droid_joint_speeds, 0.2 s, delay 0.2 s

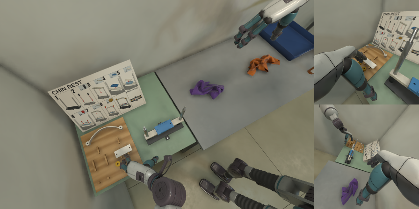R joints 86 82 -46 126 106 -72 -9, 513 -308 435, 0 0 -100, 59 81 0, 119, tips 21 -14 152, 30 130 154, 6 130 155. L joints 62 73 -71 130 17 -68 122, 593 306 112, 29 -31 -91, -75 -66 -1, 119, tips 21 13 152, 34 -130 154, 9 -130 155. Torso joints 507. Base. Camera 501 276 837, 28 -29 -91, -75 -66 -2

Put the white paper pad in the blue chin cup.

[0.00, 0.00, 0.00, 0.00, 0.00, 0.00, 0.00, 0.00, 0.000, 0.000, 0.000, 0.000, 0.000, 0.000, 0.000, 0.000, 0.000, -0.05, -0.31, 0.03, -0.39, -0.29, -0.24, 0.59, 0.00, 0.000, 0.000, 0.000, 0.000, 0.000, 0.000, 0.000, 0.000, 0.000, -0.001, 0.000, 0.000, 0.00]
